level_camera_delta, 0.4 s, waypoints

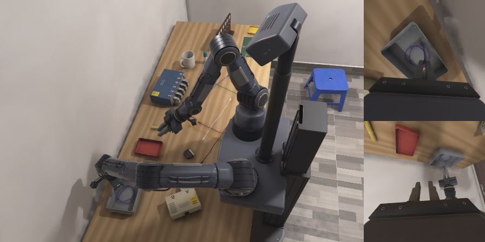R -242 1119 766, -76 63 -15, 20 0 -98, 20. L -472 1272 570, -7 100 1, -60 -4 80, 7. Base. Camera 1372, -10 80 59, 99 12 0

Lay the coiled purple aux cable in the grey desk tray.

R499500499 L500530525495562504493 B501500500
